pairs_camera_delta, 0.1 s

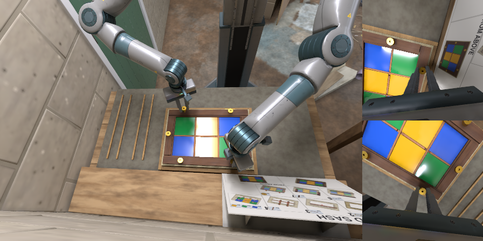R 13 -60 913, 13 45 88, -94 34 -3, 22. L 211 165 774, 13 44 89, 29 84 -46, 21. Base. Camera 881, -13 -44 -89

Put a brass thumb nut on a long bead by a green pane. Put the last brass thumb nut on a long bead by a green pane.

R: position x=+0 y=+1 z=+2 rotation rx=-2.9 ry=-9.7 rz=-19.6 grip=-22 | L: position x=-1 y=+1 z=+1 rotation rx=-1.1 ry=-3.7 rz=-7.4 grip=-21 | base forward=+0 left=+0 turn_left=+0.0
